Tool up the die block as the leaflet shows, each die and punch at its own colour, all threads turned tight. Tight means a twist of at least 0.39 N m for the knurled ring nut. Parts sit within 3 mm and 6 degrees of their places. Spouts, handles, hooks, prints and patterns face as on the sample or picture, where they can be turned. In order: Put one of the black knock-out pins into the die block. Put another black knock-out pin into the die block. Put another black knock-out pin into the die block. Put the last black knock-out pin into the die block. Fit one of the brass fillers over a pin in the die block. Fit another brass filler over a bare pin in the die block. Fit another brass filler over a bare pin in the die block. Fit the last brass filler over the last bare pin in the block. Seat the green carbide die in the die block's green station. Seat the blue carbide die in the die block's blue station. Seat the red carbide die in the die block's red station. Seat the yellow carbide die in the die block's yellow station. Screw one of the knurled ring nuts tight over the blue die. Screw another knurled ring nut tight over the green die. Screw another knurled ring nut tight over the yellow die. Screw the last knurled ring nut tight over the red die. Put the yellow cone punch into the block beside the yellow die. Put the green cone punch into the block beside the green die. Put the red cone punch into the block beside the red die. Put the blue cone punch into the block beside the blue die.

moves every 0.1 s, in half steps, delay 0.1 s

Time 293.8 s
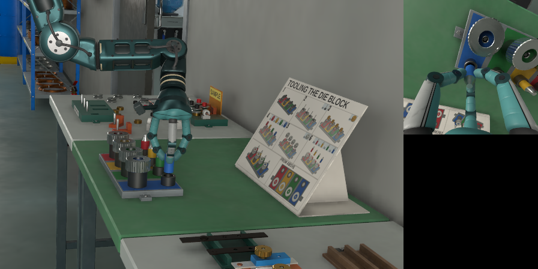C513 R486599628499600500489500599017t500482652i514508652m486508652e419536636

R501510503i487494494m519494490
R500510500i487495493m519494490
R498510499i487495493m519494490
R500510500i487494493m519494490
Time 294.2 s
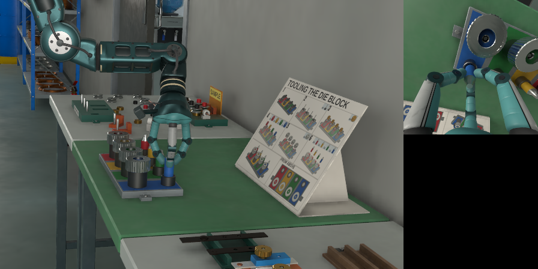C513 R486602629499600500489500599017t500482652i514508652m486508652e419536636

R500512500i487495494m519494490
R500510500i487495494m519494490
R500510500i487495494m519494490
R500510500i487494493m519494490
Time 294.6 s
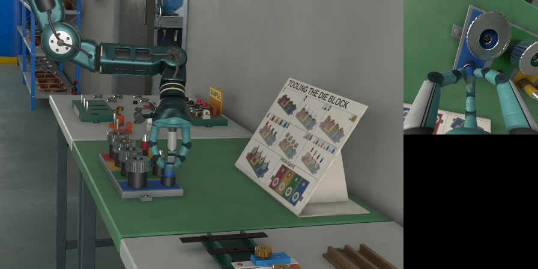C513 R486604628499600500489500599017t500482652i514508652m486508652e420536636

R500510500i487494493m519494490
R500508500i487494493m519494490
Ri487494494m519494490
Ri487495494m519494490
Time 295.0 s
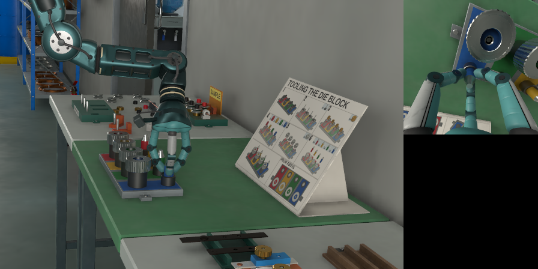C513 R486606628499600500489500599017t500482652i514508652m486508652e420536636

Ri487494494m519494490
Ri487494493m519494490
R500500500t500508497i492497497m511497495
Rt500501500i499500500m501500500
Rt500499500i501500500m499500500
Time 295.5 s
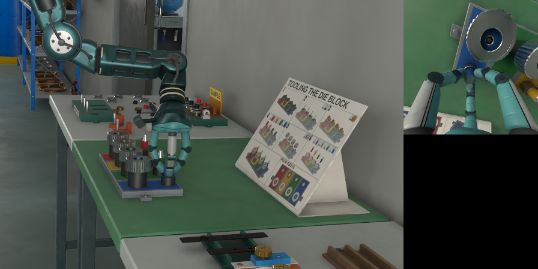C513 R486607628499600500489500599018t500481652i514508652m486508652e420536636

Rt500499500i501501500m499501500
R500500500t500498499i502501499m499501499
Rt500498499i502501499m498501499
Rt500492500i508505500m493504500
Rt500487500i512507500m488507500
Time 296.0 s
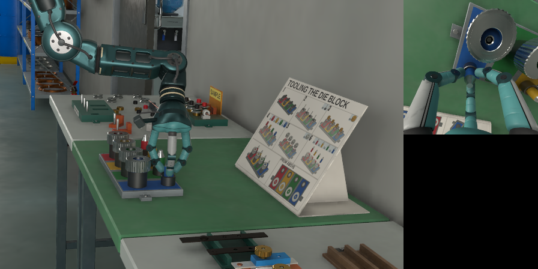C513 R486606628500600500489500599023t500478652i516509652m483510652e420536636

Rt500491500
hold
Ri503502500
Rm499501501
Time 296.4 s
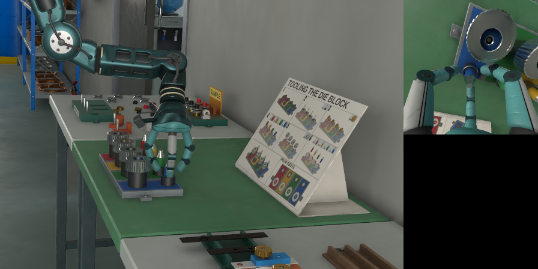C513 R486606628499600500489500599047t500467652i527516652m472516652e420536636

hold
R500498500
R500486500t500499501
R500462500
R496440499
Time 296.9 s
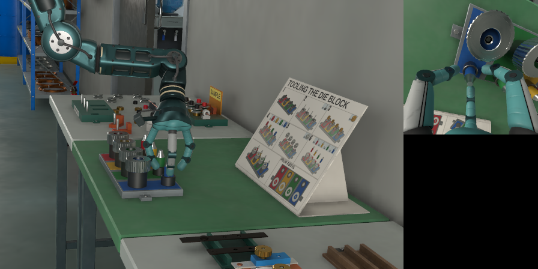C513 R486604628499600500489500599050t500467652i529517652m471517653e420536636

R489422496
R475414492
R462412488
R458420487
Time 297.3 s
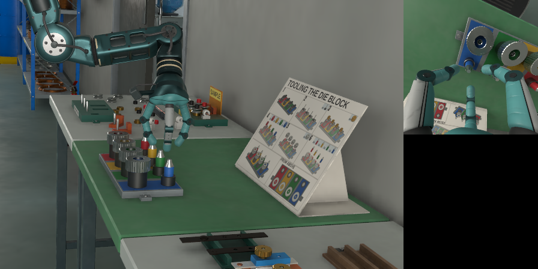C513 R483588627500600500489500599050t500466653i529517652m471517653e416537636

R466438489
R479462493
R490484497
hold
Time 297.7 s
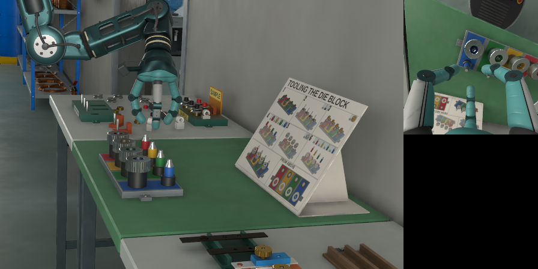C513 R476577626500600500489500599050t500466653i529517652m471517653e412538635

hold
hold
hold
hold
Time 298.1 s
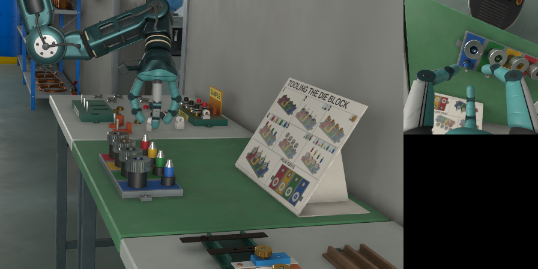C513 R476577626499600500489500599050t500466653i529517652m471517653e412538635

hold
hold
hold
hold
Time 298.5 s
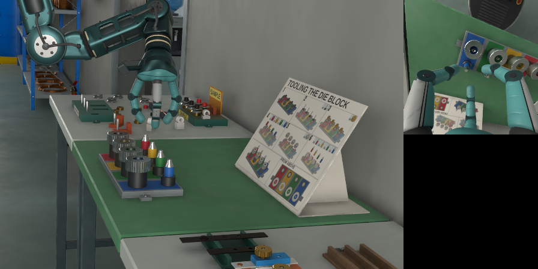C513 R476577626499600500489500599050t500466653i529517652m471517653e412538635

hold
hold
hold
hold
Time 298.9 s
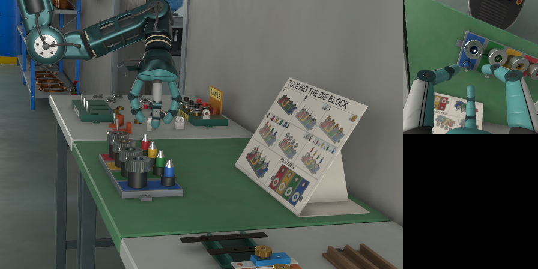C513 R476577626499600500489500599050t500466653i529517652m471517653e412538635

done
